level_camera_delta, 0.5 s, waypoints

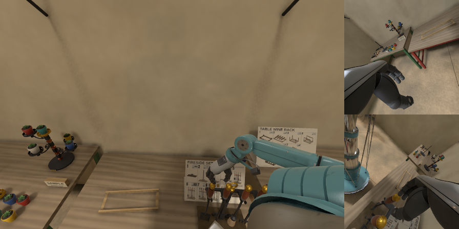R 213 588 374, 20 98 0, -98 20 4, 35, tips 15 22 125, 21 72 125, 4 72 125. L -373 722 -299, 0 100 0, 65 0 -76, 49, tips 15 -15 124, 21 -79 126, 4 -79 125. Base. Head -41 33. Camera 1705, 0 54 84, 100 0 0

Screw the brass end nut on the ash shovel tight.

R480498501500373500501t500499500i500501501m500500500 L500500500t500501500i500500500m500500500 B500500500 E500500
